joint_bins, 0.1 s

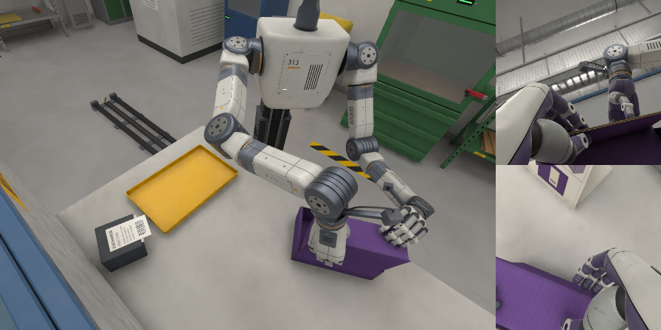R joints 77 13 -54 56 69 -94 71, 666 -35 1114, -40 57 -72, 73 -28 -63, 45, tips 15 17 124, 21 78 125, 4 77 125, -13 78 122, -28 80 110. L joints 31 7 -2 70 121 -60 -82, 659 82 1116, 38 -91 -18, -22 10 -97, 0, tips 17 -40 124, 21 -52 125, 1 -54 127, -15 -55 124, -30 -54 111. Torso joints 784. Base. Camera 889 -336 1663, -65 15 -74, 14 99 8

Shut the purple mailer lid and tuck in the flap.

127 128 128 129 128 128 128 123 128 128 128 128 128 128 128 128 128 128 128 128 128 128 128 128 128 128 128 128 128 128 0 128 128 128 128 128 128 128 128 128 128 128 128 128 128 128 128 128 128 128
